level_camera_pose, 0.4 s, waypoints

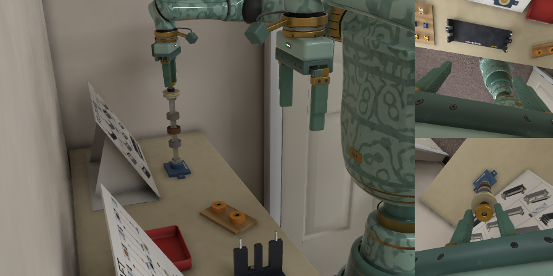R -127 373 1398, 1 100 1, -23 1 -97, 38. L 139 252 731, -1 100 0, -24 -1 97, 110. Base. Camera 671, -2 37 93, 100 4 0
R468593600501600501477501403038 L535563433499600500476499597110 B500500500

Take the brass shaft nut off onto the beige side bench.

R468593599501600501411502455038
